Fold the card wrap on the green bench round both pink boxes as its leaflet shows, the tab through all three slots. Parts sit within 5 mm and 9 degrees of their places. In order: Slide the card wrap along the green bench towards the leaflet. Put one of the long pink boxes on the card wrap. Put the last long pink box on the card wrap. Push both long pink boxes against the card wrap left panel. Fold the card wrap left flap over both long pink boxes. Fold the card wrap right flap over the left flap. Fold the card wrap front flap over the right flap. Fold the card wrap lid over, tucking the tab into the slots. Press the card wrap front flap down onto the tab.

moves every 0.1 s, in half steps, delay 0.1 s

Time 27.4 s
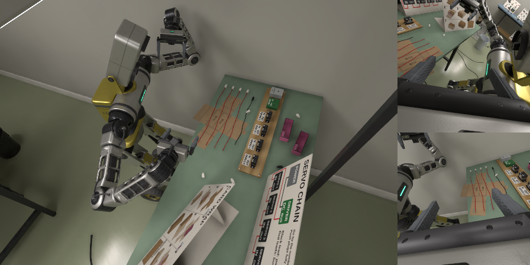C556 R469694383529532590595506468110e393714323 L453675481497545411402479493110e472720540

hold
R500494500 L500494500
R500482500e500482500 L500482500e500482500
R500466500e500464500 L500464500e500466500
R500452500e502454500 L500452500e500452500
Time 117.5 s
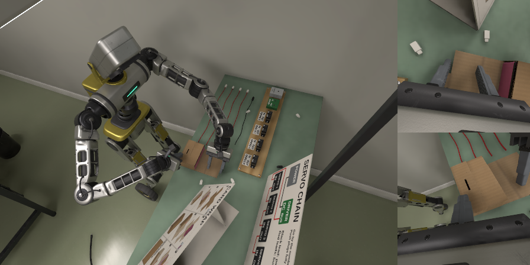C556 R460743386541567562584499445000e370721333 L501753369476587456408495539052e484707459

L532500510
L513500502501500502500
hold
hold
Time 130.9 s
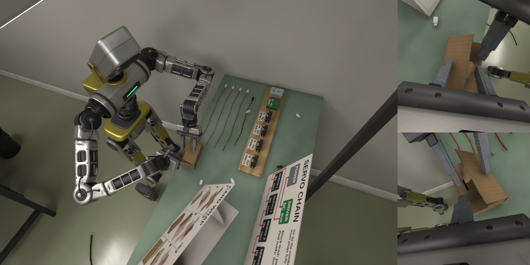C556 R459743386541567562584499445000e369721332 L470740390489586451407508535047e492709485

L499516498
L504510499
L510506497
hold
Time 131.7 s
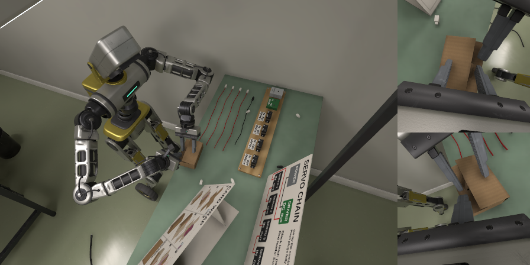C556 R459743386541567562584499445000e369721332 L469743390495586449406514532047e492711485

hold
hold
L503504497501500502500
L502502499502500509500
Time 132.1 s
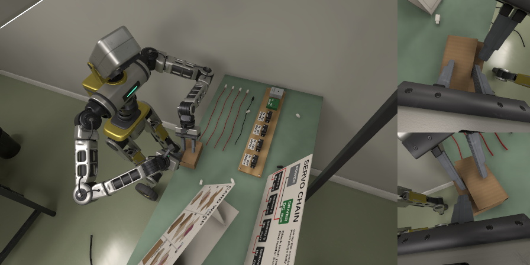C556 R459743386541567562584499445000e369721332 L469743390496586449406514531038e492710485

L499502498504500517503
L499504498507500520500
L499508498507500520500
L502510499506500516500
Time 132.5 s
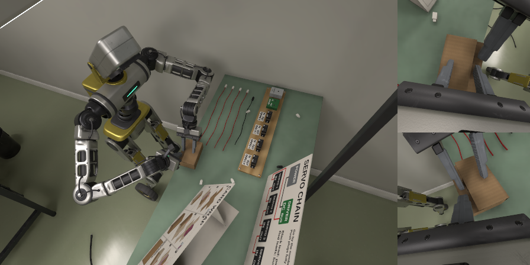C556 R459743386541567562584499445000e369721332 L469743390488587451405504531041e492711485

L502512499505502512500
hold
hold
R496496493
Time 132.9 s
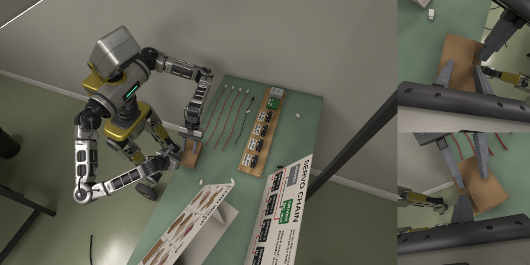C556 R459743386541567562584499445000e369721332 L469743390480586453405496532041e492711485

R490474485495496507500 L502512499
R476458465490488506500 L500496500
R458456444484478509540 L500478506
R447458432479474510540 L499462530500500500500
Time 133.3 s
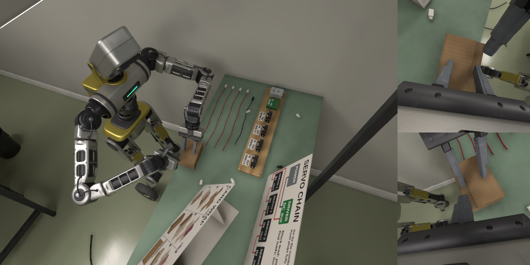C556 R457739384538569561585500447000e369717331 L469743390480586454405496532041e492711484

R444460432479474510540 L500458558497500497528
R452470444482478510539 L502462580496500498500
R465478459487484509500 L502468588496500498500
R481488477493490504500 L501472591497500497500
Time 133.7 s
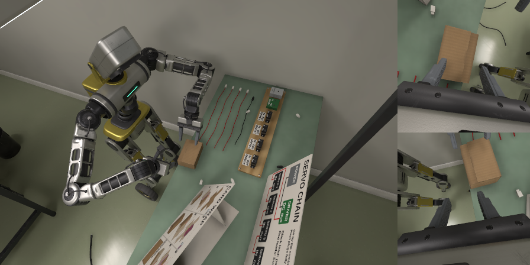C556 R445730369522581555593499464069e366709327 L469735400481586453405497532069e494708494

L500474587497500497500
L500478571497500497500
L500484552
L501492528
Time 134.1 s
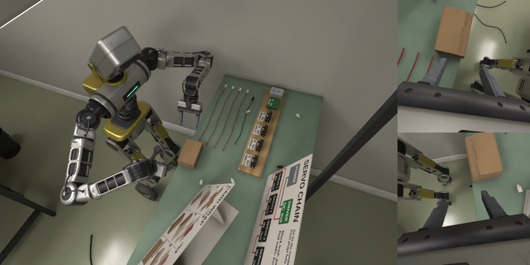C556 R443729366518583553595500468070e366707327 L469729418484585450405500532069e492705512

hold
hold
hold
hold
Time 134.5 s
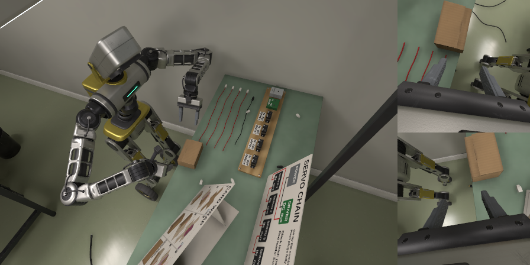C556 R443729366518583553595500468070e366707327 L469728422484585450405500532069e492704516

hold
hold
hold
hold
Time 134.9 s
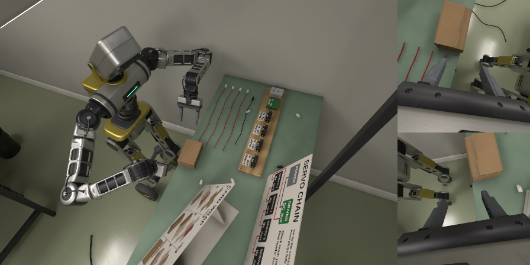C556 R443729366518583553595500468070e366707327 L469728422483585450405500532069e492704516

hold
hold
hold
hold
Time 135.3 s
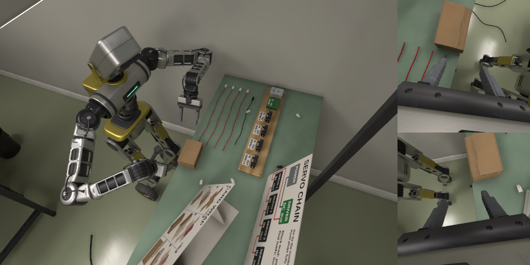C556 R443729366518583553595500468070e366707327 L469728422484585450405500532069e492704516

done
